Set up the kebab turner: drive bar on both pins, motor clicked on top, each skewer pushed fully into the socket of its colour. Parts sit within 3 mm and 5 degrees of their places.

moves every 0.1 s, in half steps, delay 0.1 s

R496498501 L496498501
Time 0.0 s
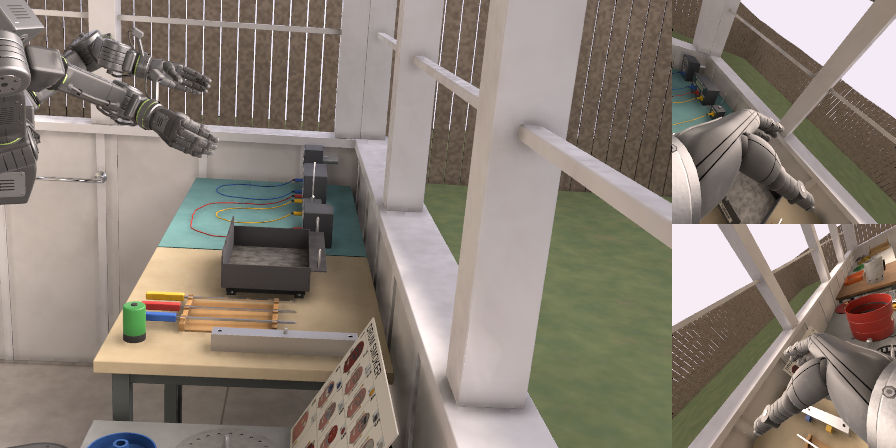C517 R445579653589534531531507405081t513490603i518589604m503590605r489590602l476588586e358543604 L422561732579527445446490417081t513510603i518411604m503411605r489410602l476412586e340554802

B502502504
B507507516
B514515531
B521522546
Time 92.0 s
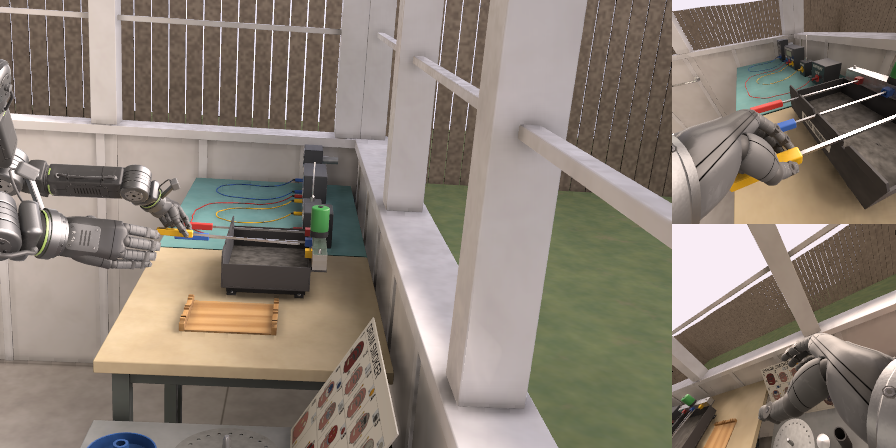C517 R438590516520534592598500478064t513501605i518578606m503578605r490578602l477579590e335586460 L422654720552585502505500400011t512475604i519451605m504452604r492464547l482465543e324613685

hold
hold
hold
L498498501500500500500
L498500499
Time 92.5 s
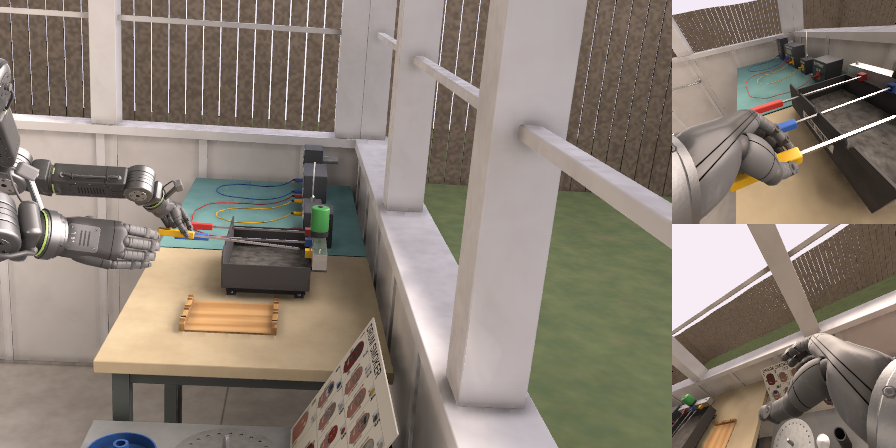C517 R438590516520534592598500478064t513501605i518578606m503578605r490578602l477579590e335586460 L422655721550586502505500400011t512475604i519451605m504452604r492464547l482465543e326612685

L498504499
L499508498501502498500
L499510498501504496500
L499512498
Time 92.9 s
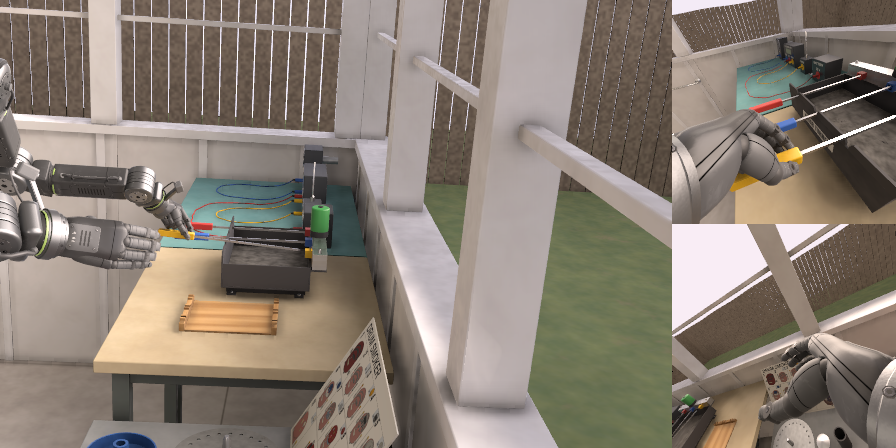C517 R438590516520534592598500478064t513501605i518578606m503578605r490578602l477579590e335586460 L422656721550586502504500400011t512475604i519451605m504452604r492464547l482465543e326613685

L501512498499504496500
L502510499
L506506500
L510502501t501475490i498514494m500512494r499499500
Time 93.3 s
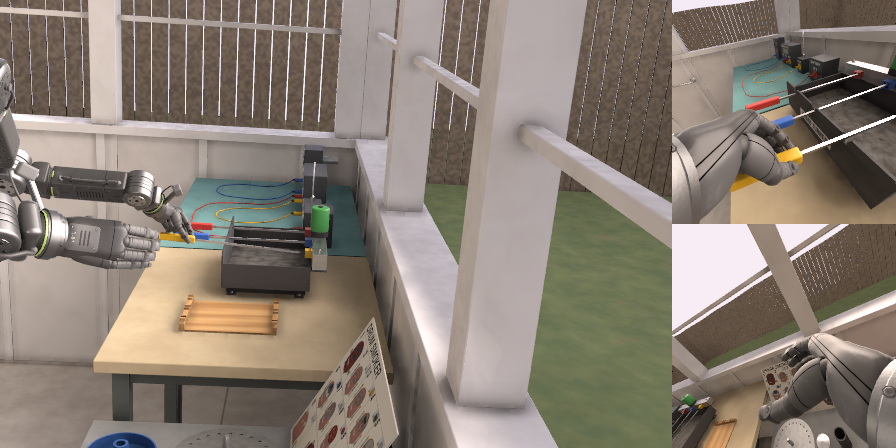C517 R438590516520534592598500478064t513501605i518578606m503578605r490578602l477579590e335586460 L423658720552586501502500400011t512475604i519451605m504452604r492464547l482465543e326613685

L512498501
L513498499
L513498499
L513500499
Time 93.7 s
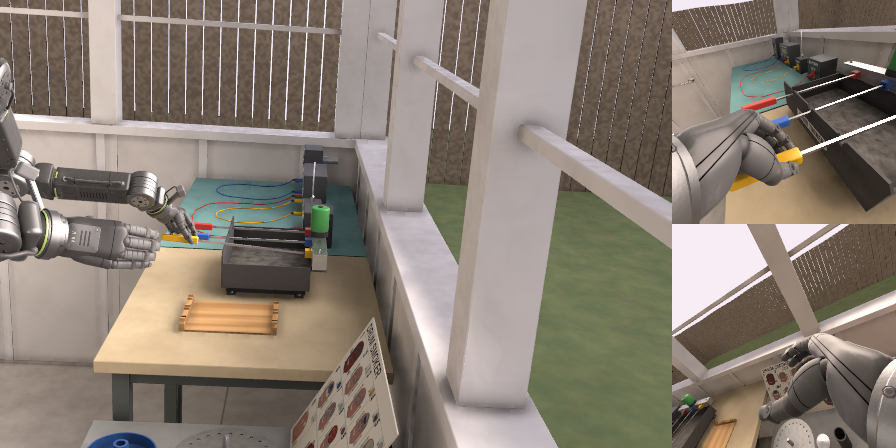C517 R438590516520534592598500478064t513501605i518578606m503578605r490578602l477579590e335586460 L425658720552586501502500400011t512475604i520451605m503452604r491464547l482465543e328614684

L510502501501500498500
L508504500501500496500
L504508501
L502510501500500494500
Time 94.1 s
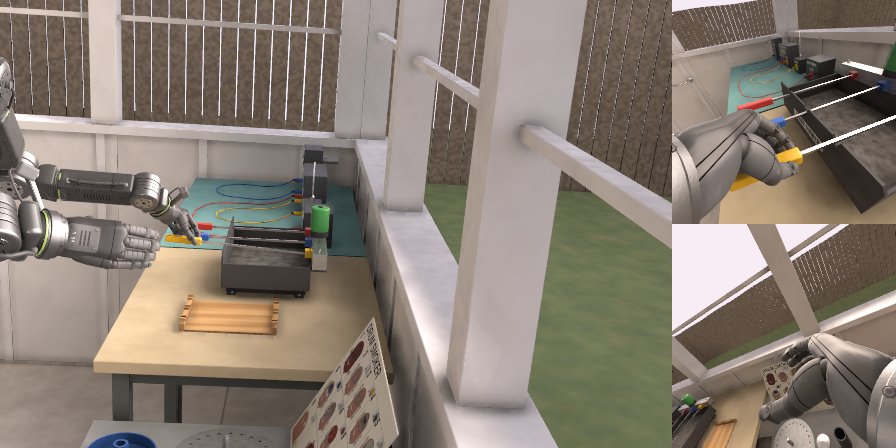C517 R438590516520534592598500478064t513501605i518578606m503578605r490578602l477579590e335586460 L427659720552585501502500400011t512476604i520451605m503452604r491464547l482465543e330614684

L500512500500500494500
L498512499500500492500
L498514499
L498512499502500494500
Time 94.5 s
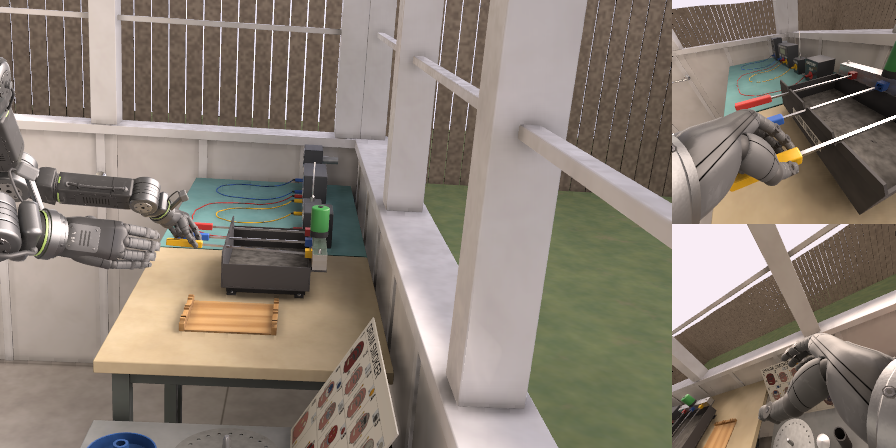C517 R438590516520534592598500478064t513501605i518578606m503578605r490578602l477579590e335586460 L428661720555583501502500400011t512476604i520451605m503452604r491464547l482465543e330615683

L502512501500500494500
L504508501
L508504500e508500502
L510500501501500498500
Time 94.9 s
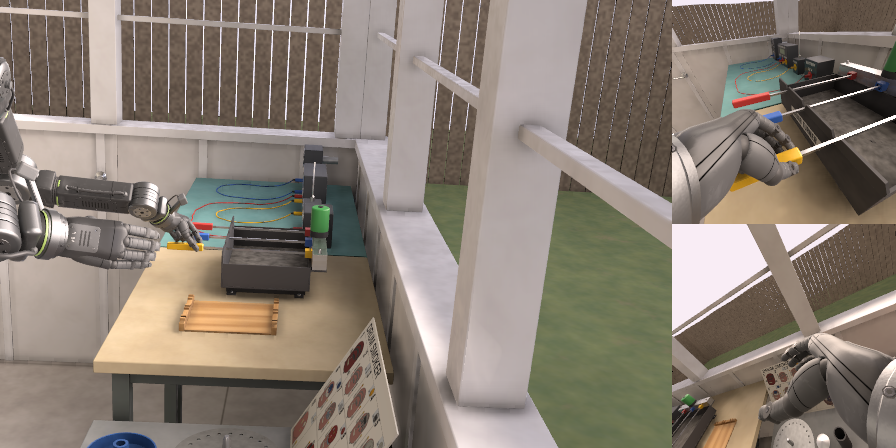C517 R438590516520534592598500478064t513501605i518578606m503578605r490578602l477579590e335586460 L428663721557582501502500400011t512476604i520451605m503452604r491464547l482465543e330616681

L513500499
L512500501
L508498500
L496498499
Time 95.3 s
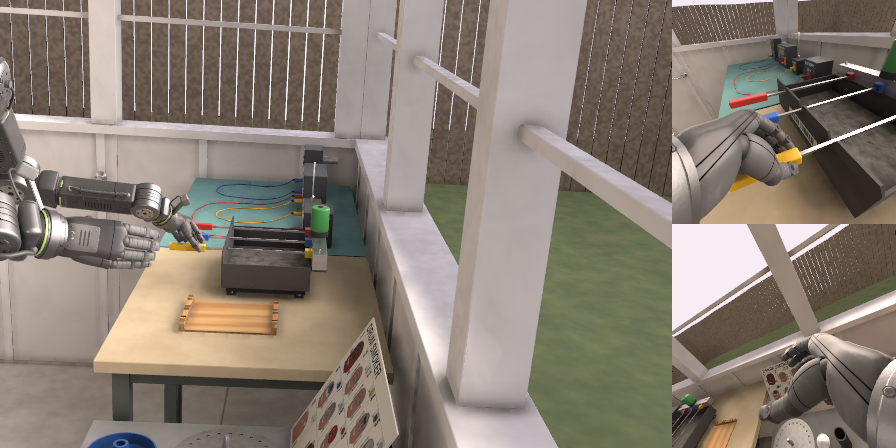C517 R438590516520534592598500478064t513501605i518578606m503578605r490578602l477579590e335586460 L430663721557582501502500400011t511476604i520452605m503452604r491464547l482465543e332616682

hold
hold
hold
hold
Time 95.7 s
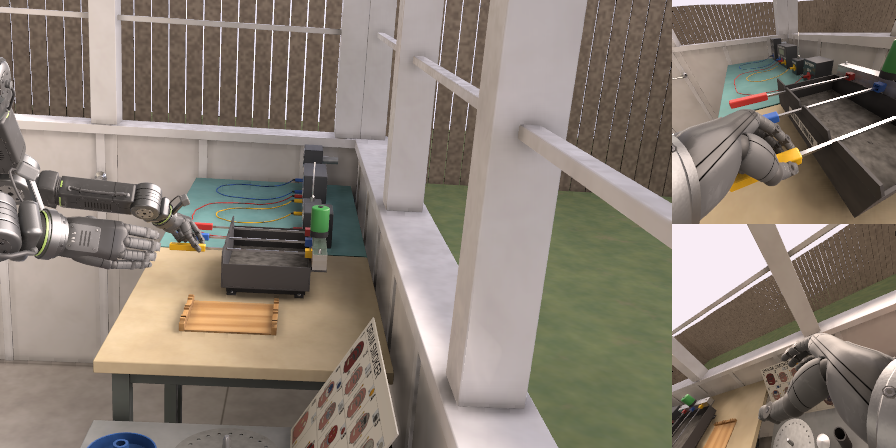C517 R438590516520534592598500478064t513501605i518578606m503578605r490578602l477579590e335586460 L430663721558582501502500400011t511476604i520452605m503452604r491464547l482465543e331616681

hold
L496500501
Lt501481494i498511496m501510495
L494500500t500493499i499504499m501503499
L494500500499500502500t500501500i500499500m500499500
L496500499500500506500i500498500
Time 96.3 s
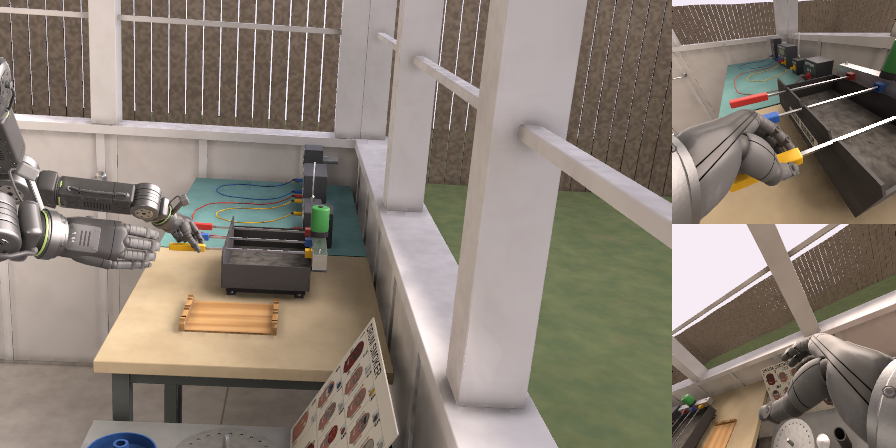C517 R438590516520534592598500478064t513501605i518578606m503578605r490578602l477579590e335586460 L429663721558582501502500400013t512477605i520452605m504452604r491464547l482465543e331616681

L498500499499500512500t500501499i500498500m499498500
L500498500500500515500t500501500i500498500m499498500
L499498502499500512500t500505500i500493500m499493500r500501501l500500501
L499498502500500508500t500507500i500490500m501490500r500500503l501502502
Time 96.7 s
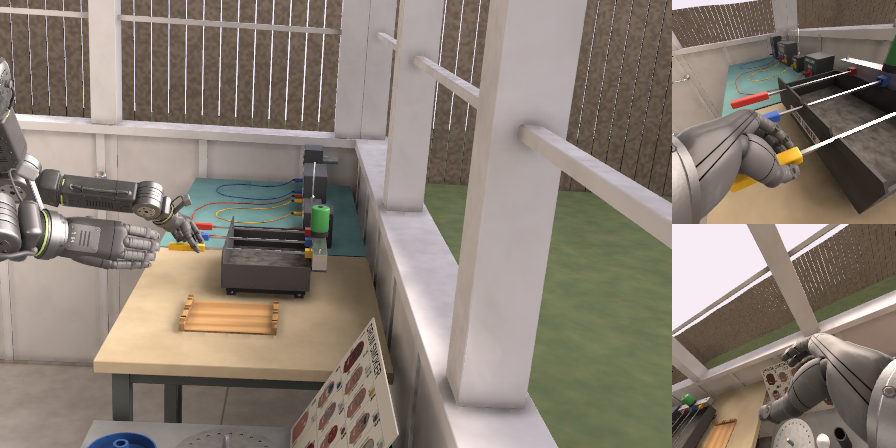C517 R438590516520534592598500478064t513501605i518578606m503578605r490578602l477579590e335586460 L429663720553585501502500400017t512479604i520449605m503449605r491464547l482465543e332616682

Lt501504500r500501504l500501504
Lt501501500m502495501r501503504l500501503
Lr500502504
Lt500499500r500501504l500500503
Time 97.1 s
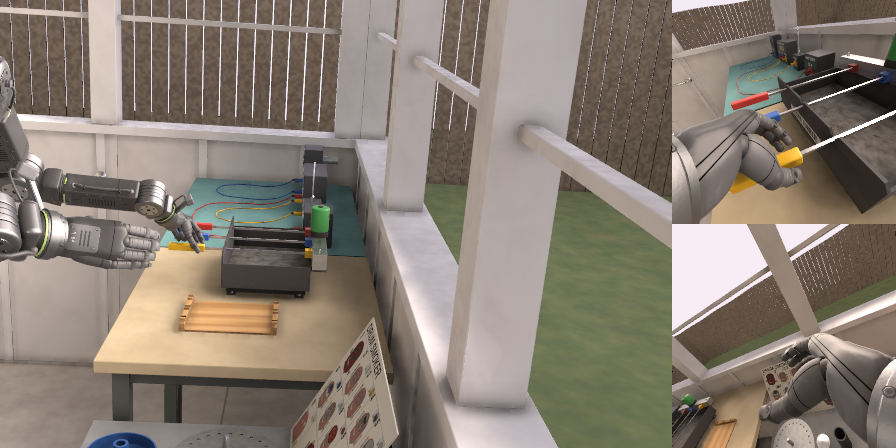C517 R438590516520534592598500478064t513501605i518578606m503578605r490578602l477579590e335586460 L429663721550586501502500400031t512484604i520440605m504440605r492466552l482467546e333615683

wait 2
Lr500500501
Ll501500501
L499498498
hold
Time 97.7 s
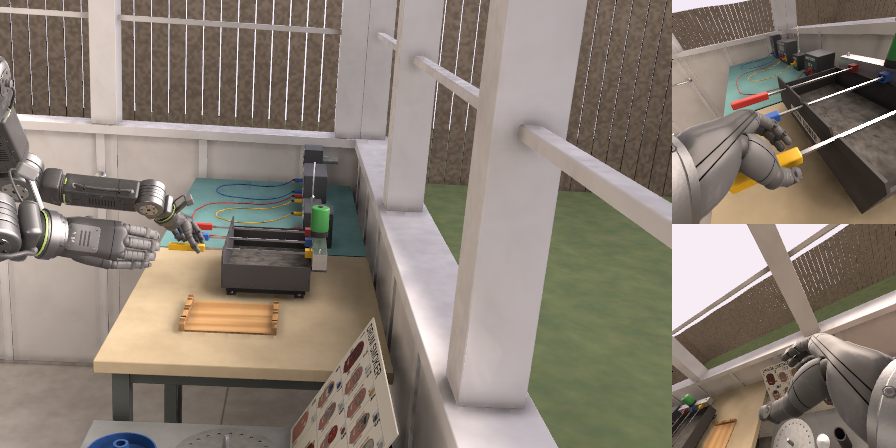C517 R438590516520534592598500478064t513501605i518578606m503578605r490578602l477579590e335586460 L429663721550586501502500400031t512483604i520439605m505439606r491466555l482467549e333615683

hold
hold
hold
L494480500i500499500m501499500
L492460500t500502500i500497500m501497500
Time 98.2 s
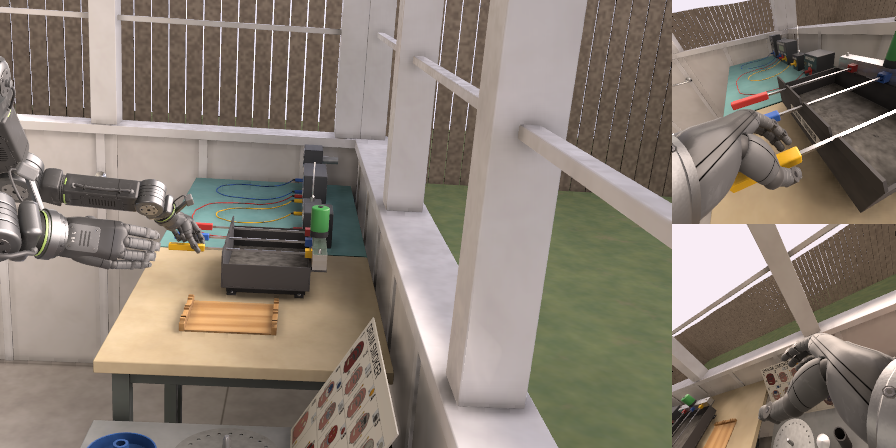C517 R438590516520534592598500478064t513501605i518578606m503578605r490578602l477579590e335586460 L429663720550586501502500400031t512483604i520439605m505439606r491466555l482467550e333615683

L485438500
L482428499t500502500e476476527
L477432500t500503500i500497500m500497500
L473444499i500498500
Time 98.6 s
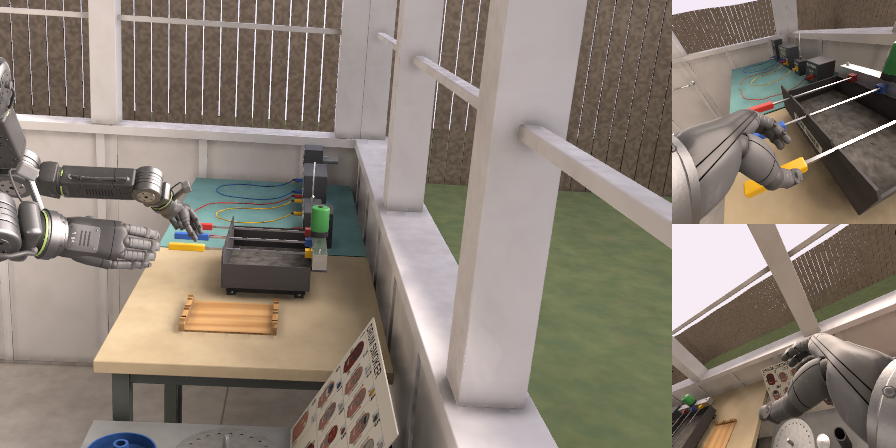C517 R438590516520534592598500478064t513501605i518578606m503578605r490578602l477579590e335586460 L427654720550586501502500400035t512485604i520437605m506436606r491466555l482467550e331613685

L471458499t500505500i500496500m500496500
L469468500t500502500i500498500m500498500
L469474500t500505500i500495500m500495500
L467478499t500502500i500498500m500498500
